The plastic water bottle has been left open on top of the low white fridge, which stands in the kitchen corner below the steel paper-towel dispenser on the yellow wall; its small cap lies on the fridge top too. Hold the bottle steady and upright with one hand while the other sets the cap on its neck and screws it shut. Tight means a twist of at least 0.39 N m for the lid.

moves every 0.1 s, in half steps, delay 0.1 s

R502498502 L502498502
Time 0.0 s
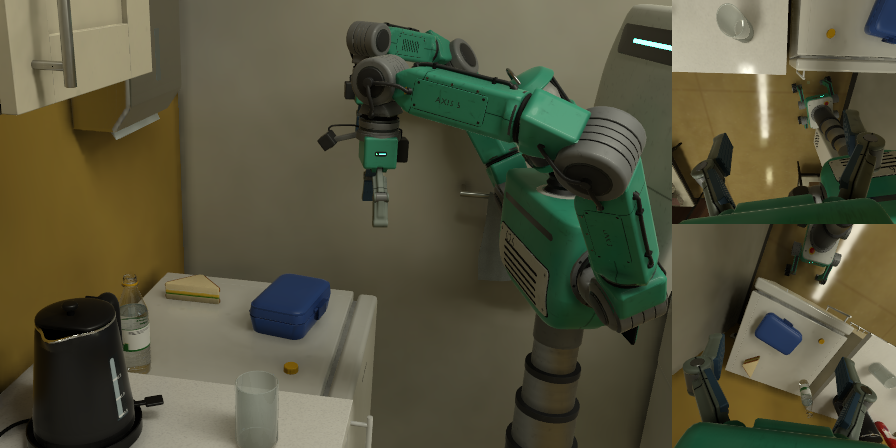C520 R517590643500600500509500400116e573555704 L517595528500600500491500600116e592558491

B502504497
B507515490
L502498496 B513530481
R499496484 B519541474
B522548470
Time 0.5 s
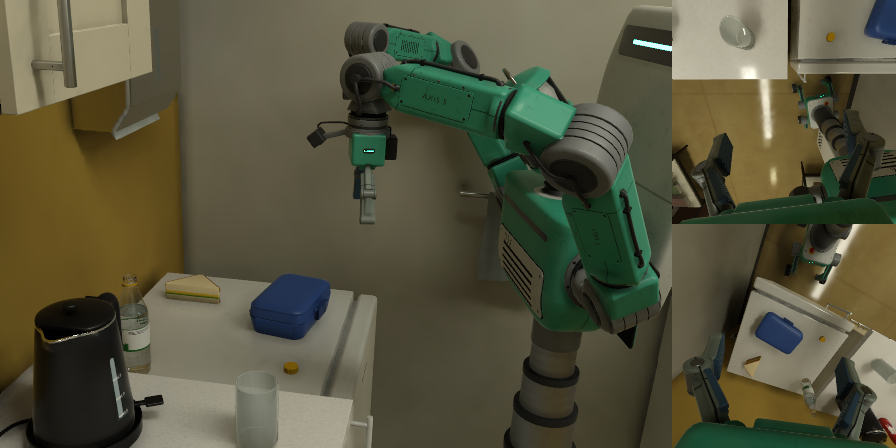C520 R515591642500600499505499400116e574555698 L511594527500600499495501600116e586558486

B523549469
B521544471
B516534477
B510519486
hold
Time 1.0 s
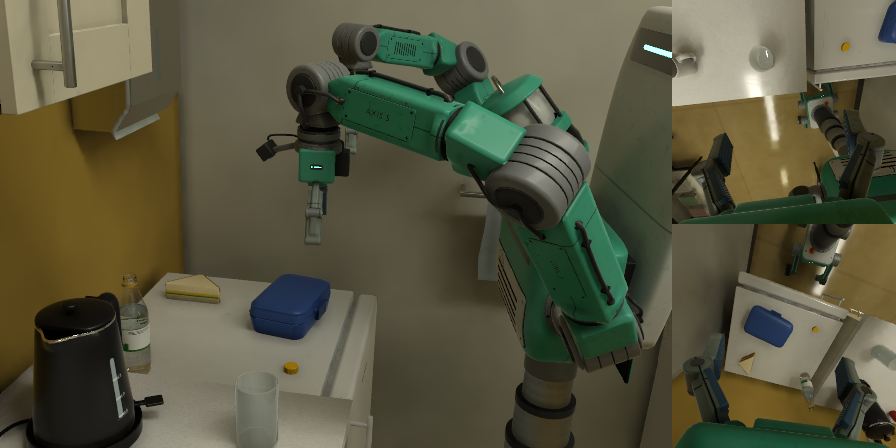C520 R509590622500600501495501400116e574555679 L493596509501600501505499600116e564558466

hold
hold
hold
hold
hold
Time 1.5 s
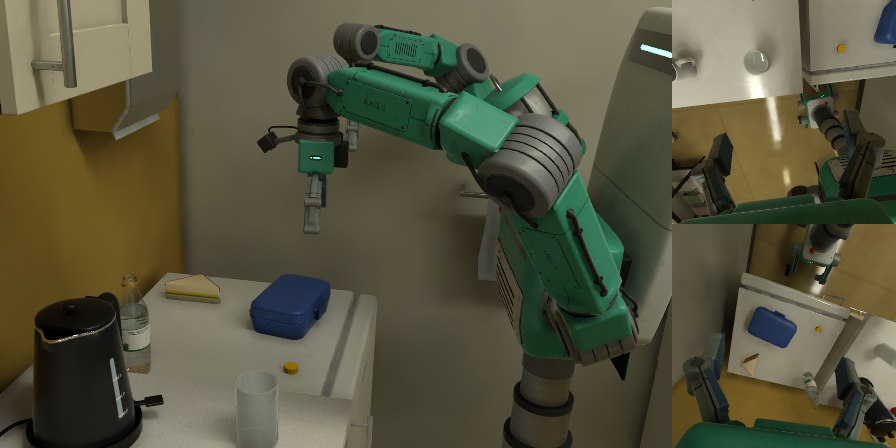C520 R510591629500600499494499400116e575555680 L494595515500600499506501600116e562557467

hold
hold
hold
hold
R494510487500486500460 L492516512501504508484 B500500500
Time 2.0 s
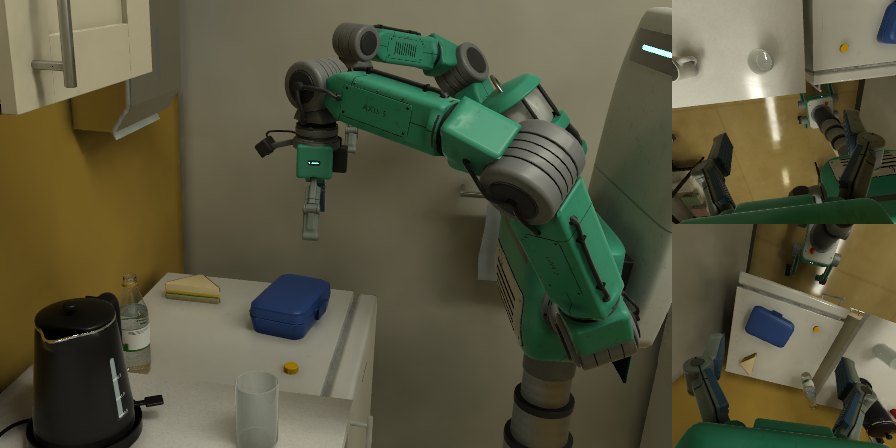C520 R509590625500600500494500400116e574555678 L493595512500600500505500600116e562558465

R482522467500472500460 L481538518505508517500
R470540446500462500460 L467562522508508523500
R464556433500456500460 L456580526509510527500
R464568433500454500462 L451586533509512529500e476526482
R467572439498454500500 L449582535510512531500e471528485
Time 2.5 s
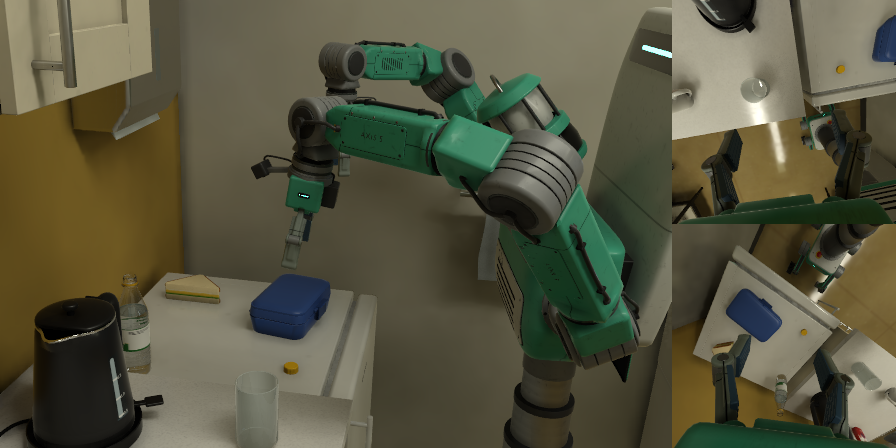C520 R502601613501600501526500403076e565557671 L485611518482598506514496599100e561560461

R470576444498454500500e441540474 L448578540510512531500e468526493
R473580450498456502500e443542474 L446576542509510529500
R476584454498456502500e447544475 L443576543509512529500
R476586457498454500500 L441572545511512530500
R479590461498454500500 L439568547511512530500
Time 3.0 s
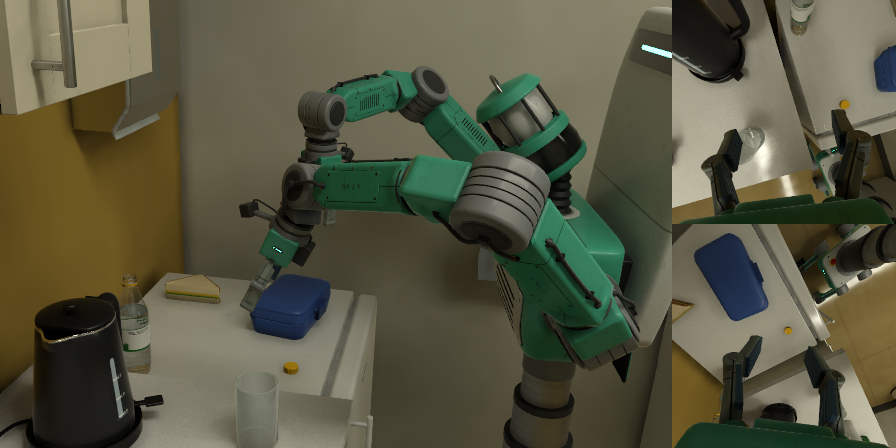C520 R493624598501600500564500423054e550567663 L469633528458589518526493596100e553567461

R482590465498454502500 L436564550510512531500
R482592467498454502500e455554475 L432558551510510531500e450524549
R484592468500454500500e453562476 L428554553510510531500e447526558
R485594470500456500500 L424548554510512531500e447530566
R485594472498456502500 L423542558510512531500e441546559
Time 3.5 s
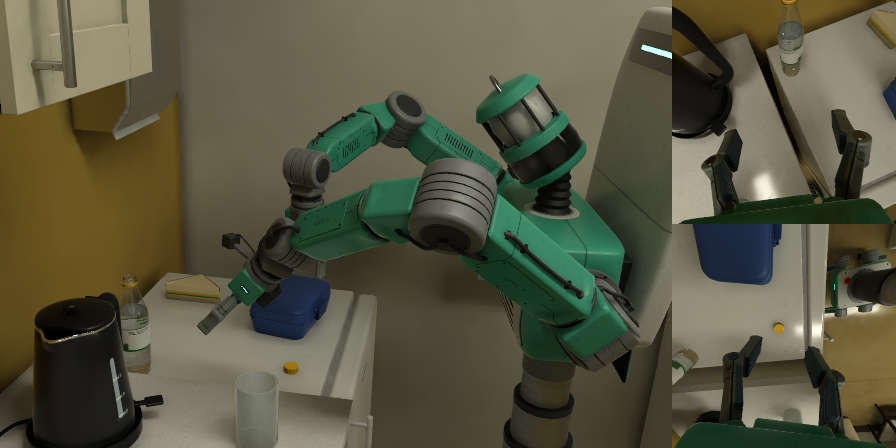C520 R487650588501600501591499458054e538581656 L450651542439573530538493592100e541572472

R487594474498454502500 L423534560509512529500e435578532
R488592476498454502500 L421526561509512529500e432606508
R488584480500454500500 L426518552510510531500e440618492
R491570483500456500500 L437508544510510531500
R496550489498464502500 L453498531509508527500
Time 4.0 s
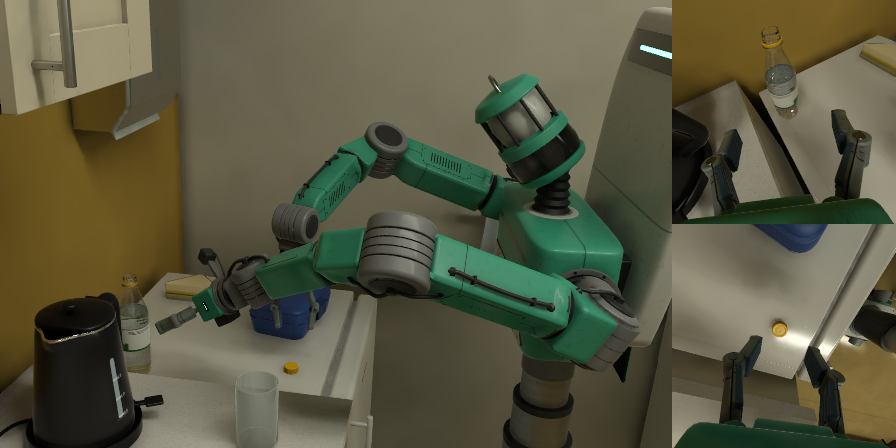C520 R483676581501600500600499501054e529597650 L429660558427552543549497587100e525593479

R499534494498474502500 L469496522507506519500
R502516498500486502500 L484494511504502511500
R504502499500496500500
hold
R503496504
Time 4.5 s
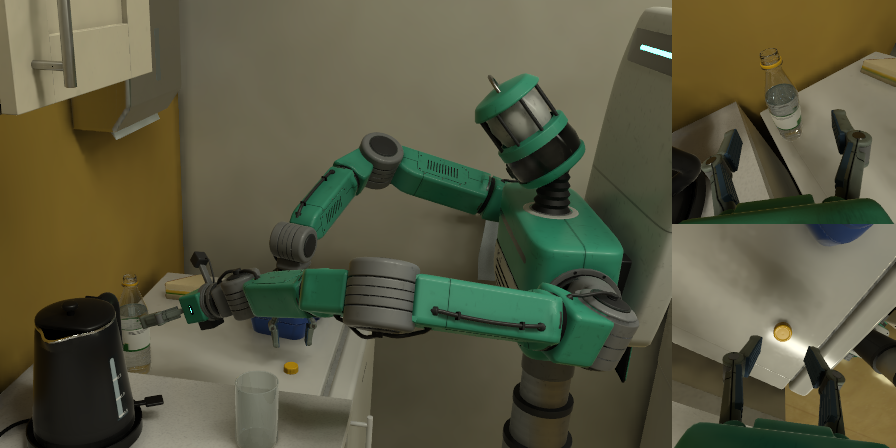C520 R482683579501600500598499518054e527603647 L422660561423542548553500585100e520607478

hold
hold
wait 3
R502494502 L505496503
R505494503 L505494503
R505494503 L505494503
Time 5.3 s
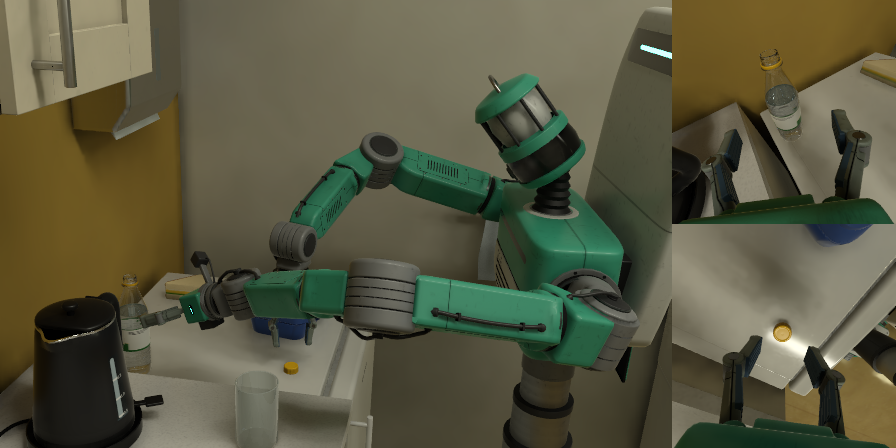C520 R482682579501600500598499518054e527603647 L423660561423542548553500585100e520608478

hold
hold
hold
R500524500 L485504509
R500548498 L465514518
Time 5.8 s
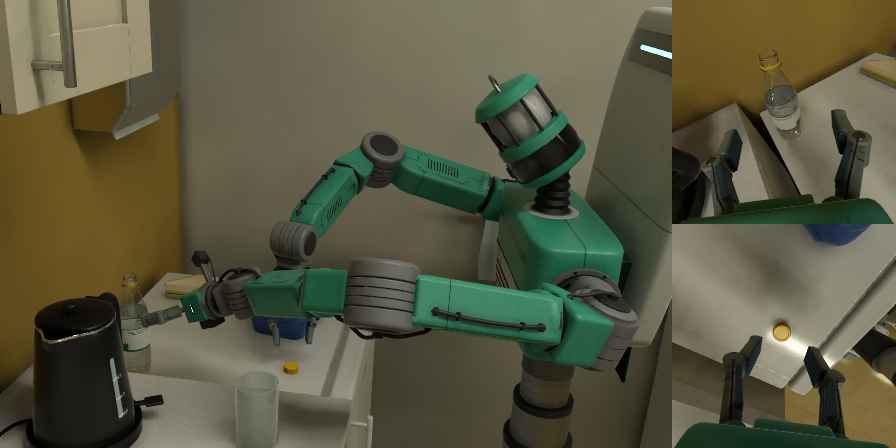C520 R482683579500600500598500518054e527603648 L422659562423542548553500585100e520607478

R498556498e491542494 L445530532
R500550502498500502500 L434538540
R502538502 L436534542
R502522502 L447524536
R504508501 L464514527500500502500
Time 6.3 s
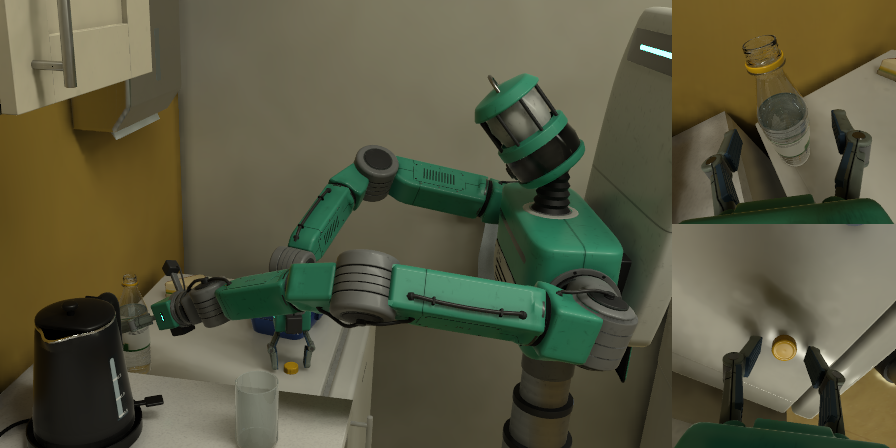C520 R482696579500600500598500518054e525610646 L406669571423542548553500585100e516614499

L477506520
L492500510
L503496504
hold
hold
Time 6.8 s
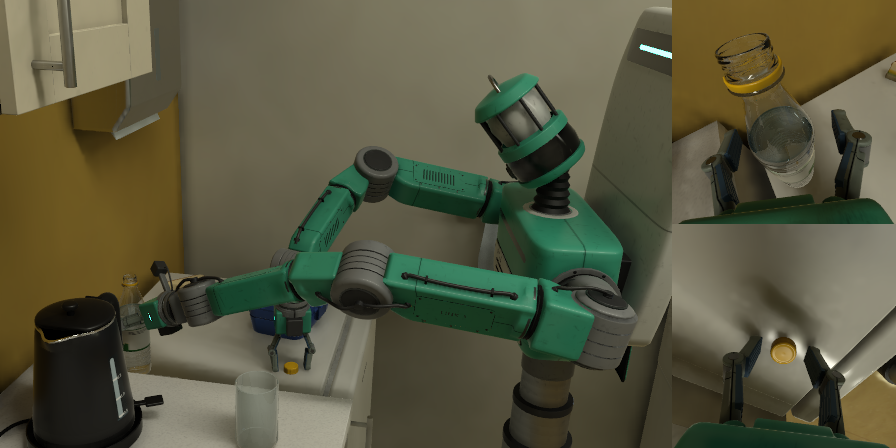C520 R482697579500600500598500518054e525611646 L400671575423541548553500585100e516619517

hold
hold
R502498500500500500460 L508498499500500500460
R502498500500500500460 L508498499500500500460
R502498502500500500460 L508496499500500500460
R502496502 L508496497500500500460
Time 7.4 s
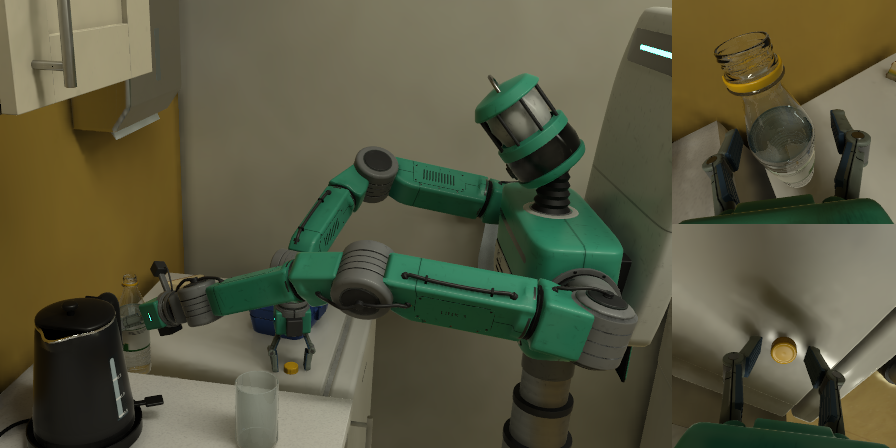C520 R482697579500600500598500518052e525611646 L400671575423542548553500585091e517619517

R502496500500500500460 L508496499500500502471
R502496500500500500490
R502498500500500500490
R502498502500500500490
hold
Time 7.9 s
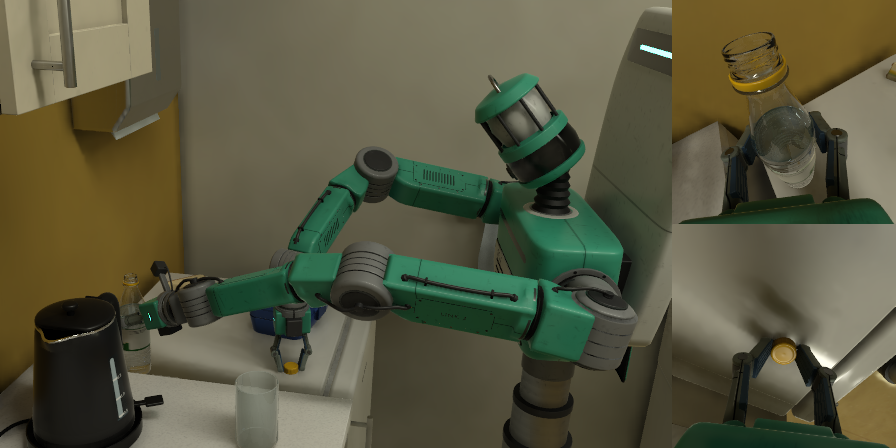C520 R482697579500600500598500518031e525611645 L400670575423541548553500585058e516619516

R502496502
R502484502500496500500 L512496500500504498492
R502462502500488500500 L521488502500508498500
R502436502500480500500 L536484508498512500500
R502410502500474502500e508470509 L553478511500516502500
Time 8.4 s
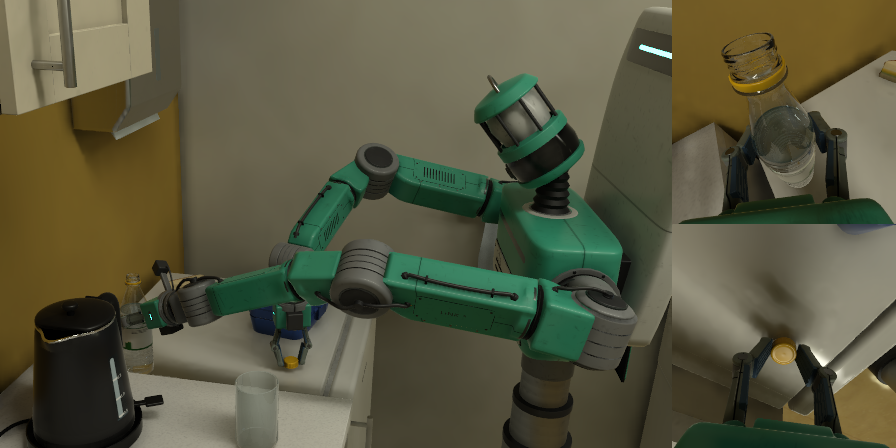C520 R482692579500600500597500524031e525609646 L402670575425542551557500582058e516618516

R500396502500472500500e510468510 L570480516500518500500
R497392505500472500500e509468505 L585484522500518500500
R493392505500472500500e510468500 L593486530502520500500
R491396508500472500500e510470496 L593488530502520500500
R488396512502472500500e509474492 L595492532500520500500e504506455
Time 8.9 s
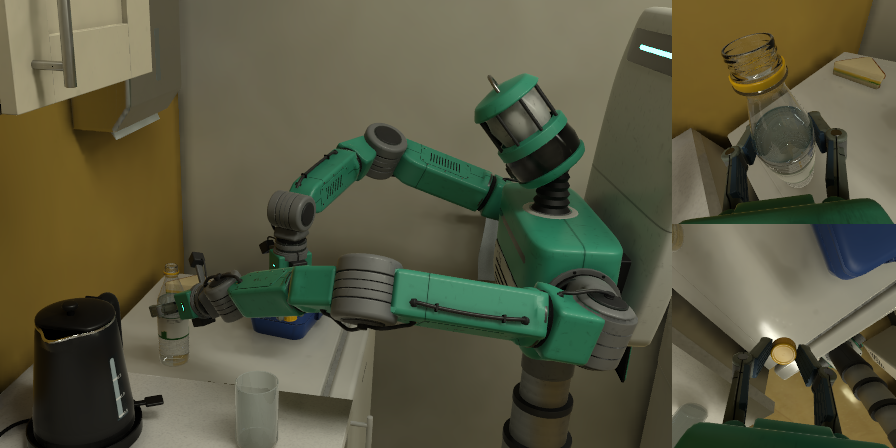C520 R480664580500600499587501549031e529598649 L422666581434542563569500572058e516614494

R482398515500472500500 L593496532500520500500e504508463
R473402521500472500500 L593500532500520500500e503508471
R462408529500472500500 L593502532502518500500e504508475
R455428534500472500500 L587504531502518500500e501512484
R450454537500472500500 L578508529500520500500e500512490
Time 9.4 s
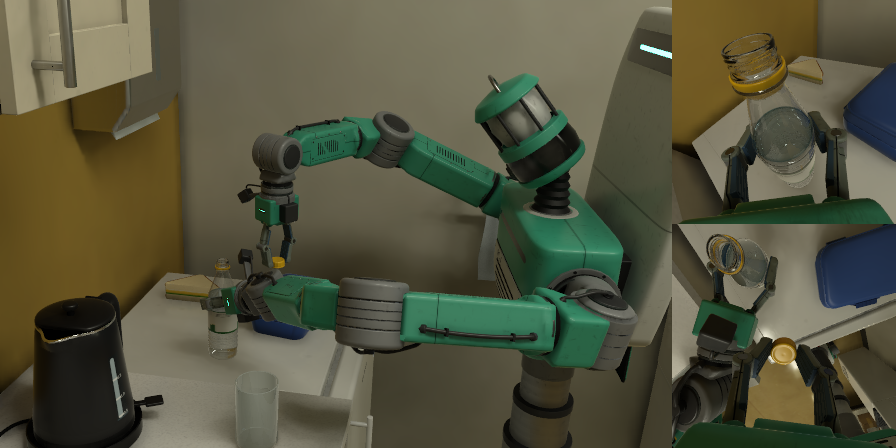C520 R472638585500600499571500570031e532591647 L446667589446541573580500559058e517616481

R451478535502472502500 L565506523500520500500e499508496
R462494529502472502500 L550508518500518500500
R479500518500474502500 L537508514500516500500
R494500509500480502500 L524510508500514500500
R503498504500488502500 L515506505
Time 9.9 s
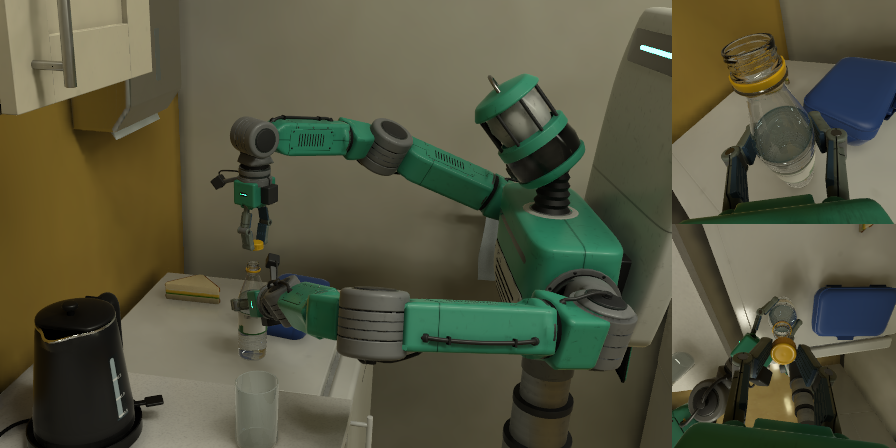C520 R461634593500600499551500586031e530594642 L460670594459541581589500545058e518618478

hold
hold
hold
R504498501500500500500 L504496499500502500500
hold
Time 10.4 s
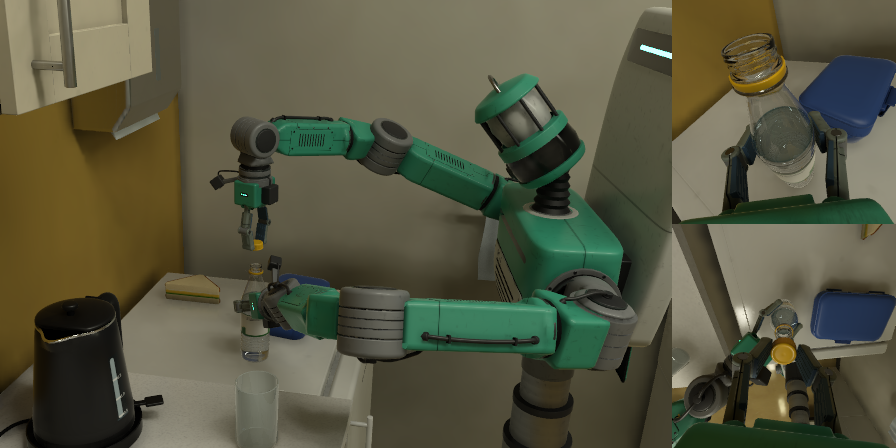C520 R461634593500600500548500588031e530593642 L461671595460541582590500543058e518618479

hold
hold
hold
hold
hold
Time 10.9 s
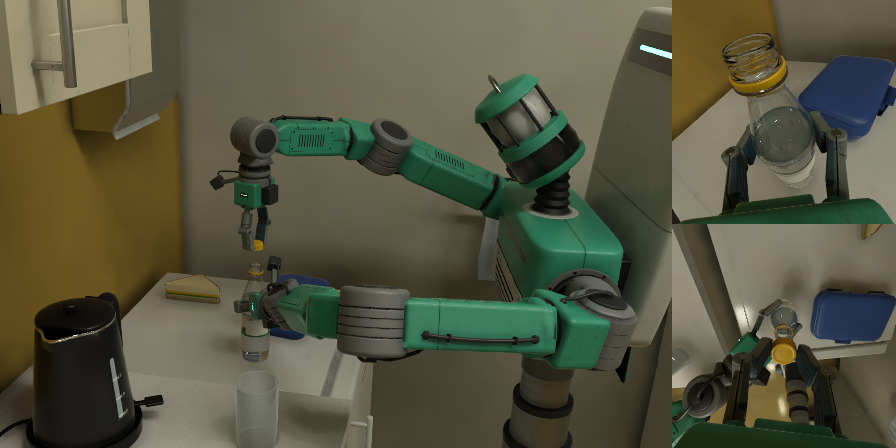C520 R461634592500600500548500588031e530594642 L461671594461541583590500543058e518618479

hold
R506510501
R506524499
R504532501 L502496502
R504532501
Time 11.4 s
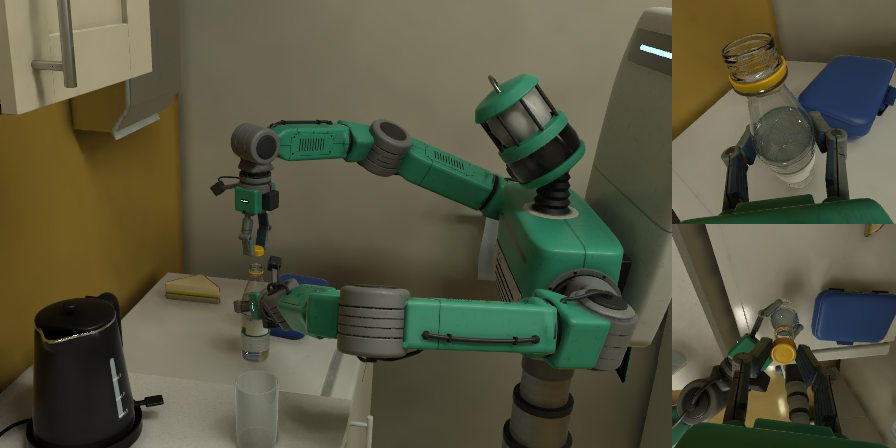C520 R462638592500600500548500588031e530594643 L461671594461541582590500543058e518618479

R504528501
R504522501
R504514501
R504508501
hold
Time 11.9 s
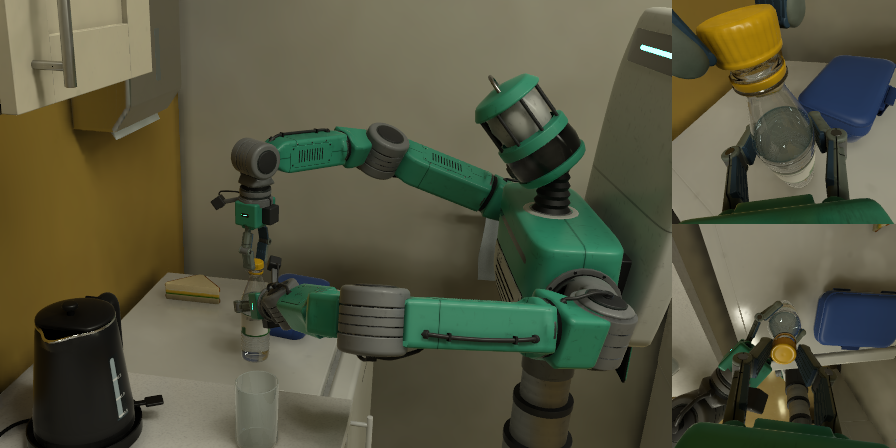C520 R462645592500600500548500588031e529597645 L461671594461541582590500543058e518617479

hold
hold
R502498502
R502500502
R505500503500504500500
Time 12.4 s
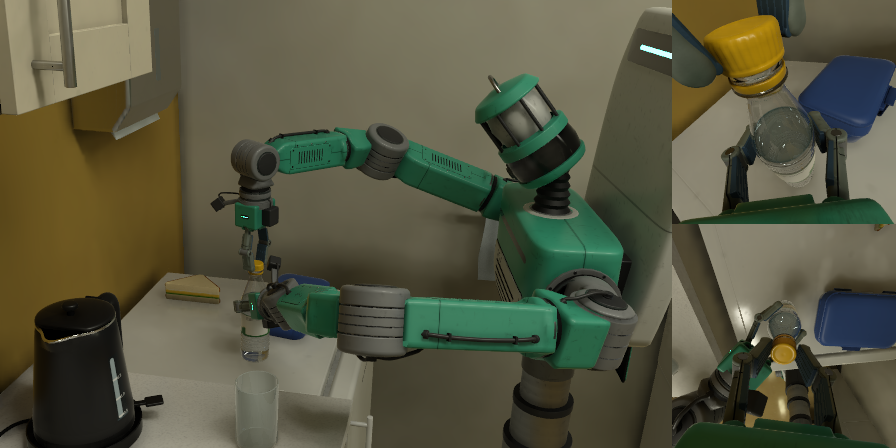C520 R462646592500600500547500588031e529597645 L461671594461541582590500543058e518617479

R505502503500514500500
R502502502500530500500
R502502502500550500500
R504500501500570500500
R504502501500584500500
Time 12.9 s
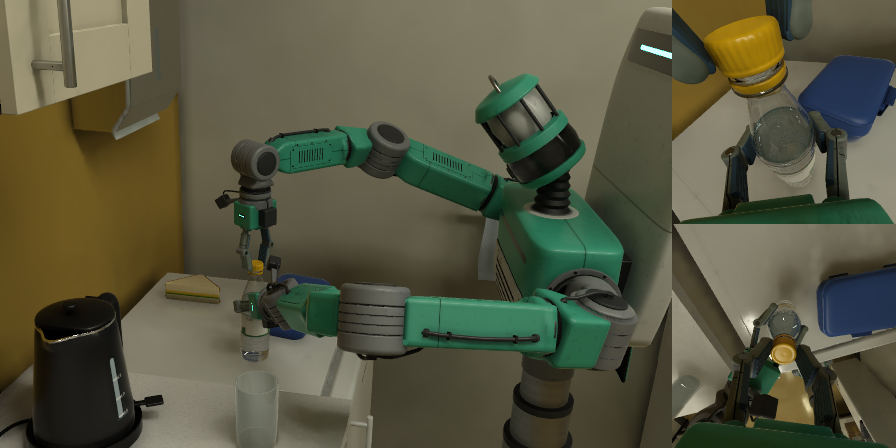C520 R462646592500600499571500570031e529596645 L461671594461541582590500543058e518617479

R504502501502592500500
R504502501502594500500
R504502501500594500500
R504502501500594500500
R504502501500594498500
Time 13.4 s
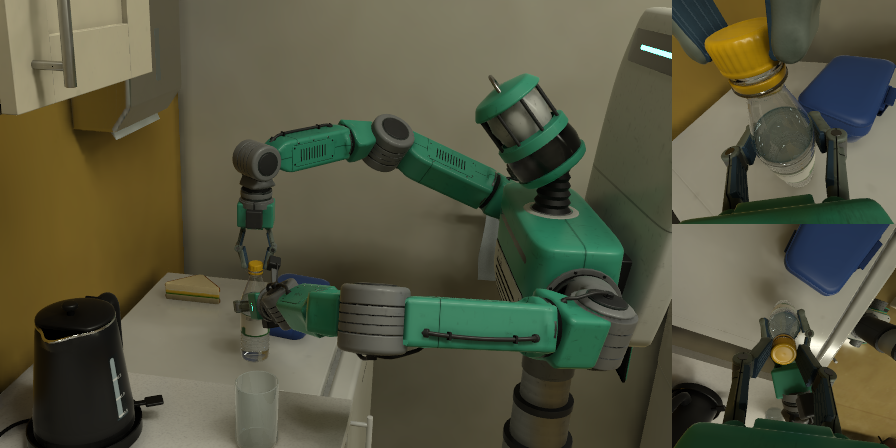C520 R462646592499600500600501491031e531592644 L461671594461541583590500543058e518617479

R502502502500594498500
R504502501500594498500
R504502501500594498500
R504502499500594500500
R504502499500594500500
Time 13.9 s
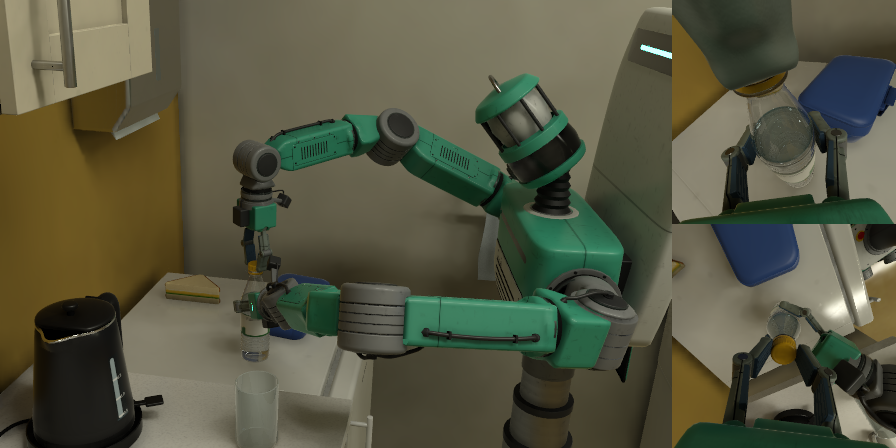C520 R462646592500600500555500417031e533588641 L461671595461541582590500543058e518617479

R502502500500594498500
R502502500500594500500
R502502502500596500500
R504502501500594500500
R502502502500594500500
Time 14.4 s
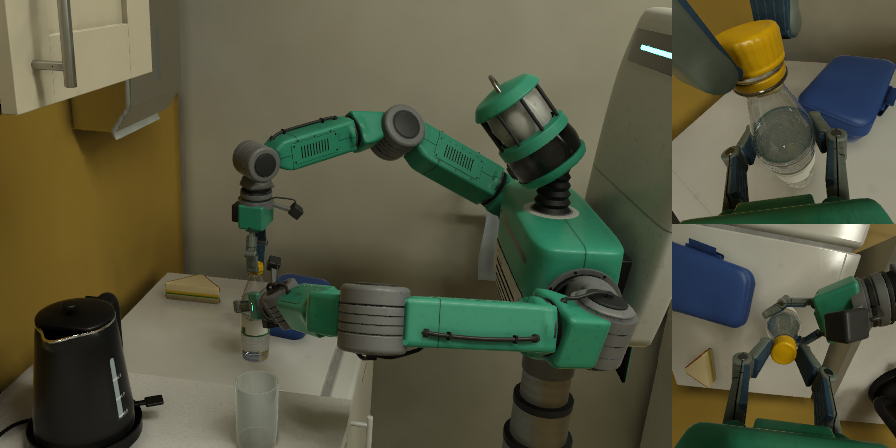C520 R462646592500600500469500405031e535584636 L461671595461541582590500543058e518617479

R502502502500594500500
R502502502502594500500
R502502502502594500500
R502502502500594500500
R504502501500594500500
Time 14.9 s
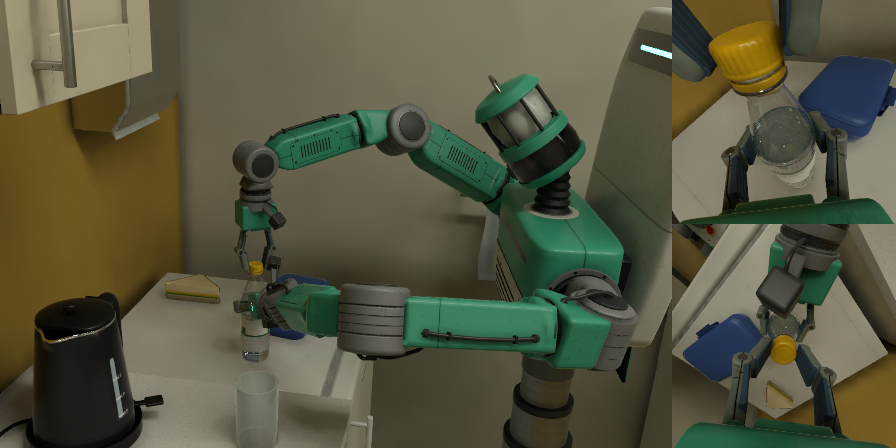C520 R462646592500600500407500464031e538582631 L461671595461541583590500543058e518617479

R504502501502590500500
R504502501502582500500 L504496499
R502504502500570500500
R503502504500558500500 L502496500498498500500
R503502504500546500500
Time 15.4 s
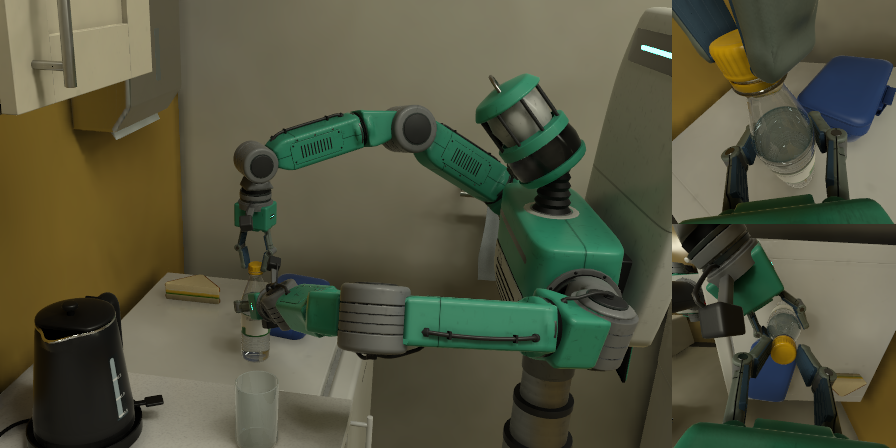C520 R462646592500600500407500537032e540580626 L461671595463541583591500541058e518617479

R502502502500536500500 L502496500
R504502501500526500500
R505502503500516500500
R505502503500510500500
R502504502500508500500
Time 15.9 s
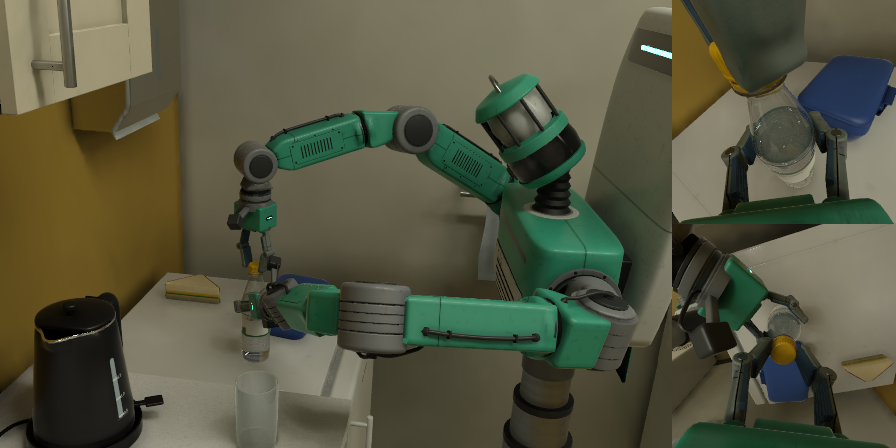C520 R462646592500600500419500558031e541579624 L461671595462541583591500542058e518617480

R502504502500508500500
R504502501500506500500
R504502501500506500500
hold
hold
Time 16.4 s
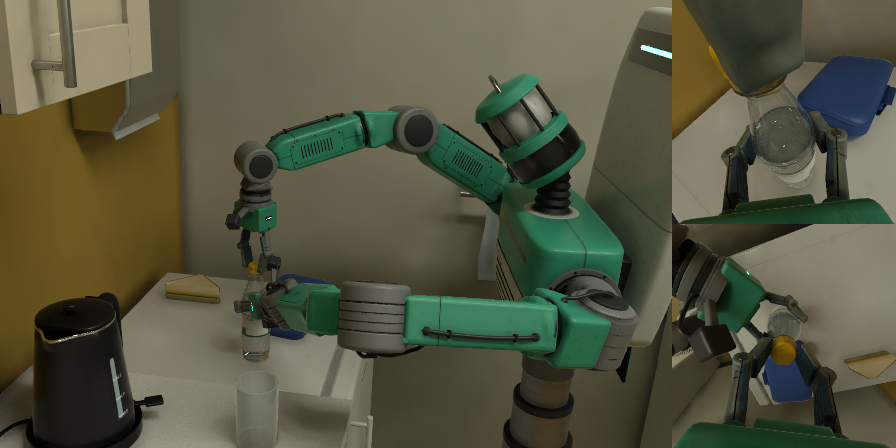C520 R462646592500600500421500562031e541579624 L461671595462541583591500542058e518617480

R505502503500504500500
R505502503500514500500
R502502502500524498500
R502502502500526498500
R502502502500524500500
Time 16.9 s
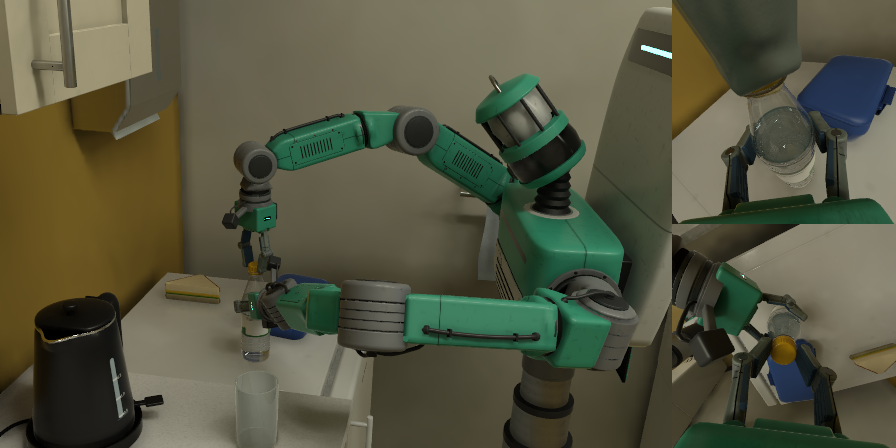C520 R462647592500600500428500569031e541580623 L461671595463541583591499541058e518616480

R504502501500522500500
R504500501500518500500
R505500503500512500500
hold
hold
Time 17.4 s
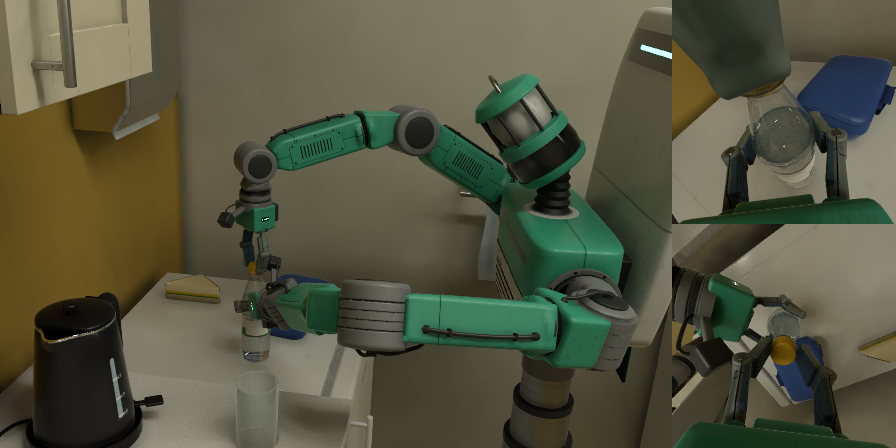C520 R462647592500600500437500577031e541579622 L461671595463541583591500541058e518616480

R502500502500504500517
hold
hold
hold
hold
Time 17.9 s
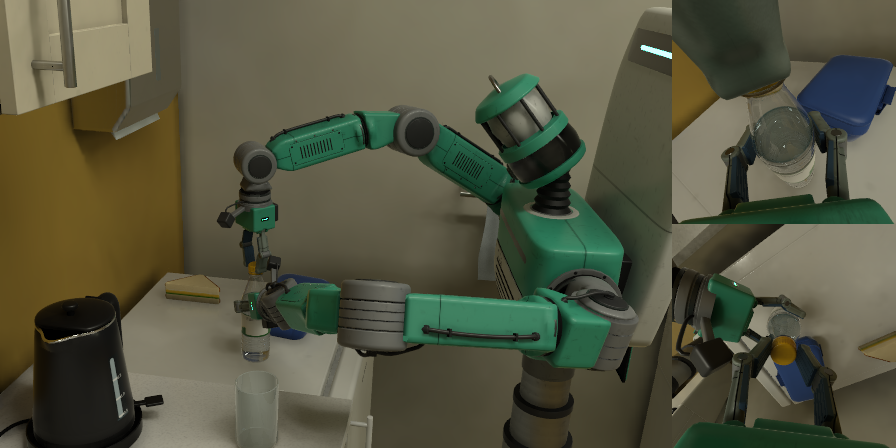C520 R462647592500600500437500578034e541579622 L461671594462542583591500542058e518616480

hold
hold
hold
R507480507
R511452514
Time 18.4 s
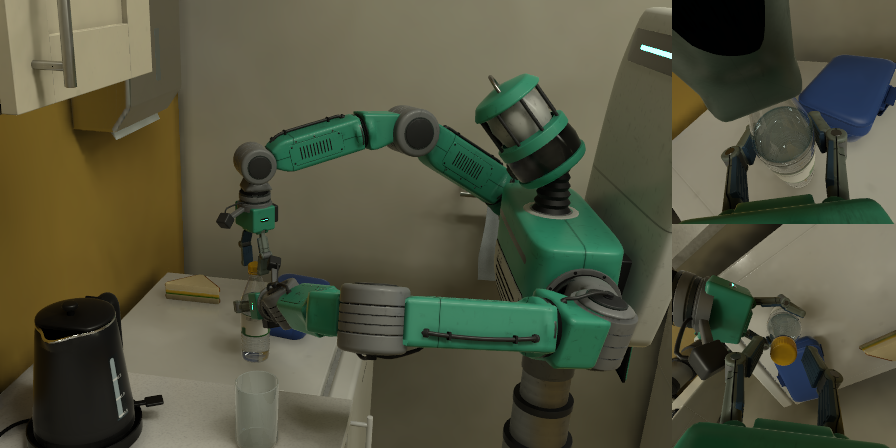C520 R462647592500600500438500579049e541580622 L461671594461542582590500543058e518617479

R518434533 L500492500500496502500
R531434560 L491486497500492502500
R537450569 L477480494500488500500
R533470561 L459480489500484500500
R521488541 L442482482500482500500
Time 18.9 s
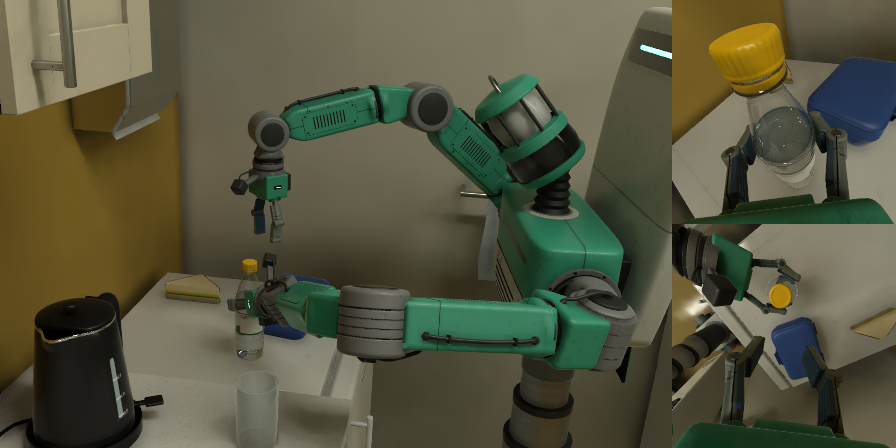C520 R468632604500600500438500579048e549568629 L456668593455541579587500549058e518618479

R509496519 L426486474500482500500
L418488470500482500500
L418490470498482500500
R504496501 L416490470498482502500
L416492470500482502500
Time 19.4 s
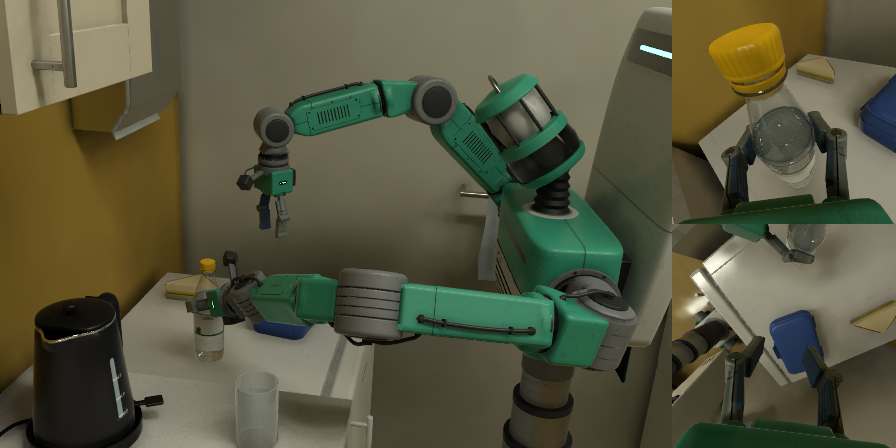C520 R469632607500600500438500579048e551565632 L434667586443542571578500563058e517614485

L417498468500480500500
L417500468498480500500
L422500471498480500500e498502590
L431498476500480500500
L446504479500480500500
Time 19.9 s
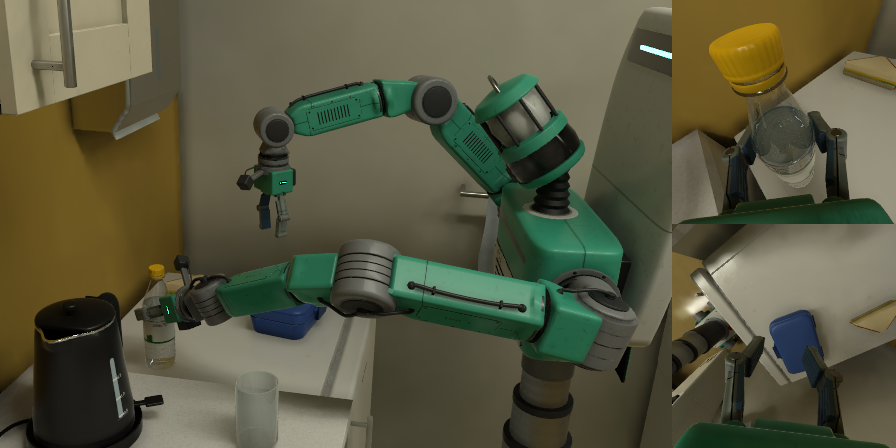C520 R469632608500600500438500579048e551565631 L410668578432542560566500575058e516612502

L458504483498480502500
L474504488498484502500
L489504494500486502500
L499502496500490500500
hold
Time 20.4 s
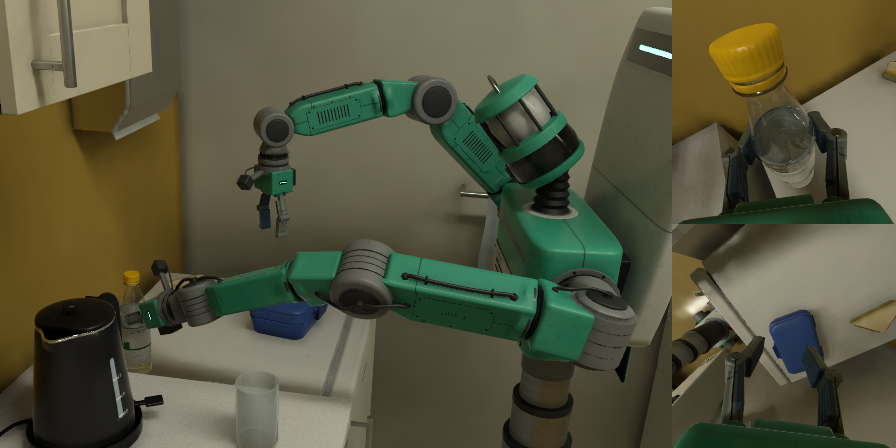C520 R469632608500600500438500579048e551565632 L400670575423541549554500584058e516618516

hold
hold
hold
hold
R502496500
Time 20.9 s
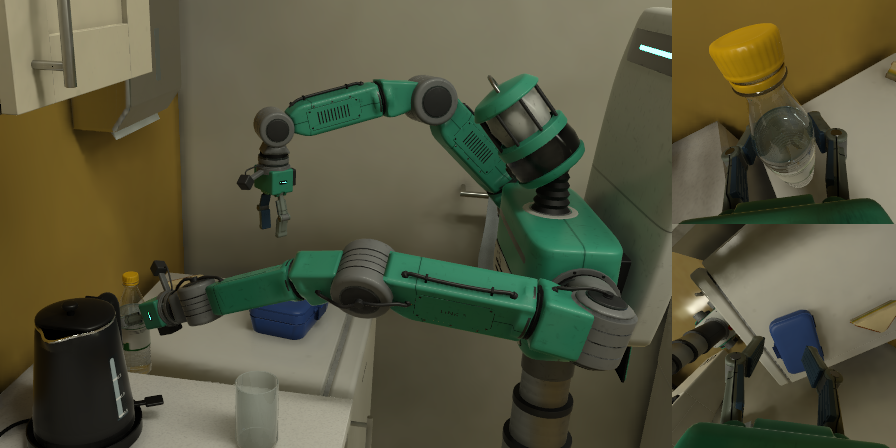C520 R469632608500600500438500579048e551565632 L400670575423542548553500585058e517619517

hold
hold
L508498499500500502534
hold
L508498497500500500500
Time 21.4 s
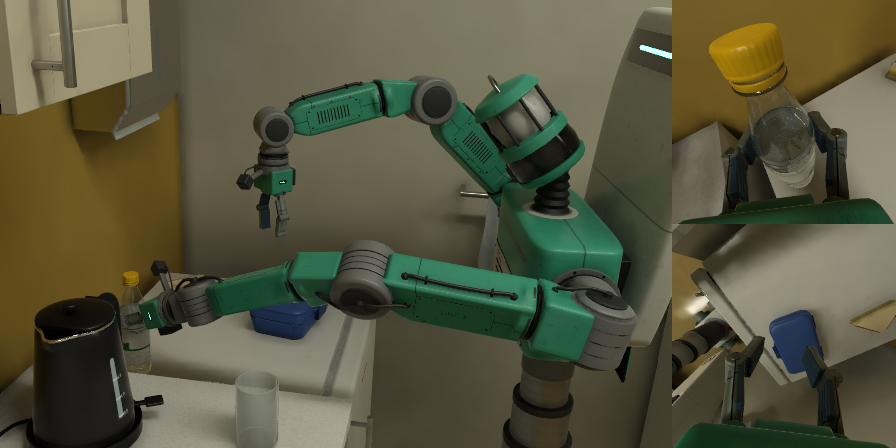C520 R469632608500600500438500579048e551565631 L400670575423541548553500585058e517619517

hold
hold
hold
L510500498
L520496486
